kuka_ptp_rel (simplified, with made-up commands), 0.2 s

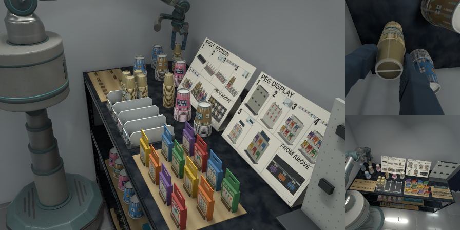R joints -5 75 44 15 63 -72, 772 117 146, -4 22 -97, -94 33 11, 41. Torso joints 368. Base. Camera 80 -1509 746, 34 79 -51, 92 -38 2

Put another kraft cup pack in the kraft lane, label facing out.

PTP_REL {A1 -0.06, A2 -2.64, A3 1.09, A4 -0.19, A5 1.48, A6 0.49}
GRIP(39.7)
